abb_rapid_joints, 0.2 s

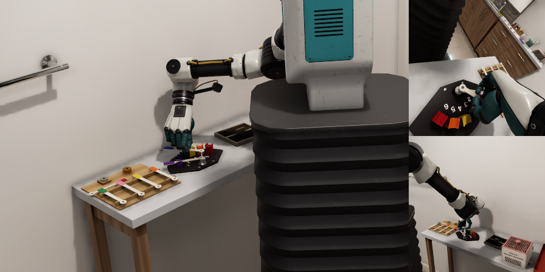R joints 10 41 73 77 -89 -95, 364 -419 41, 1 0 -100, 14 99 0, 0, tips 18 34 107, 18 56 109, 7 44 69, -10 41 61, -21 40 55. Torso joints 445. Base. Camera 81 1389 840, 12 -92 -38, -99 -9 -9
MoveAbsJ [10.0,40.6,72.7,77.0,-89.1,-94.8], vmax, fine, tool0;
g_MoveTo 0.5;
Set_thumb [17.8,34.4,106.7];
Set_index [18.4,56.0,108.6];
Set_middle [6.5,43.7,68.8];
Set_ring [-10.2,40.6,61.0];
Set_little [-21.3,40.3,54.9];
Set_torso [445.4];
Set_base [0.0,0.0,0.0];

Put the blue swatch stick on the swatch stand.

MoveAbsJ [10.3,40.2,72.3,76.5,-89.1,-95.1], vmax, fine, tool0;
g_MoveTo 0.0;
Set_thumb [17.5,36.8,105.5];
Set_index [18.5,53.7,107.4];
Set_middle [6.4,43.6,69.3];
Set_ring [-10.4,40.9,60.9];
Set_little [-20.9,40.3,54.8];
